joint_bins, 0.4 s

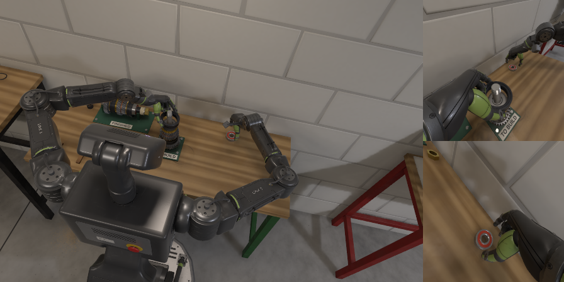R joints 77 50 -83 81 77 -47 9, 611 -264 829, 2 1 -100, 92 40 2, 47, tips 15 5 125, 15 89 125, 7 43 74, -10 40 66, -21 39 59. L joints 91 43 -85 108 85 -49 54, 477 16 973, -21 -47 -86, -91 41 -1, 49, tips 15 -4 125, 14 -91 127, 6 -45 62, -10 -44 55, -22 -42 51. Torso joints 342. Base. Camera -280 -214 1895, 60 3 -80, 20 -97 12

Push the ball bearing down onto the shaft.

128 128 128 128 128 128 128 125 128 128 128 128 128 128 128 128 128 128 128 128 128 128 128 127 129 127 129 126 129 129 91 128 128 128 128 128 128 128 128 128 128 128 128 128 128 128 128 128 128 128
